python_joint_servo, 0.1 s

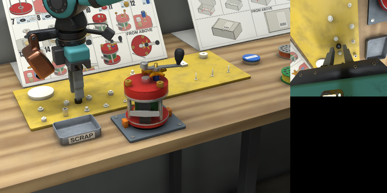R joints -27 21 88 0 71 -44, 767 354 41, 0 0 -100, -95 33 0, 27. Base. Camera -62 898 515, 66 -60 -45, -69 -73 -3
arm.servo_j([-0.465, 0.359, 1.536, 0.000, 1.238, -0.775])
arm.gripper.move(0.027)
base.move(0.000, 0.000, 0.000)

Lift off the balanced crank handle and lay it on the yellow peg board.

arm.servo_j([-0.465, 0.334, 1.475, 0.000, 1.325, -0.774])
arm.gripper.move(0.032)
